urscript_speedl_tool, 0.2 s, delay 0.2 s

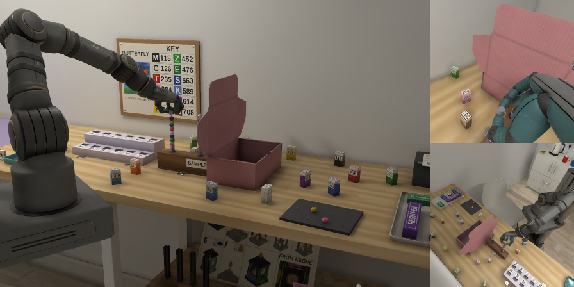R -135 320 1430, 12 85 51, 98 0 -22, 4, tips 13 26 90, 15 48 92, 6 38 52. Base. Camera 498, 0 28 96, 100 1 0

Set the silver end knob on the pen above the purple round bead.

speedl(in_tool([-0.007, 0.000, 0.009, 0.00, 0.00, 0.00]), a=5)
rq_move(255)
set_thumb([0.000, 0.000, 0.000])
set_index([0.000, 0.000, 0.000])
set_middle([0.000, 0.000, 0.000])
set_base([0.000, 0.000, 0.00])
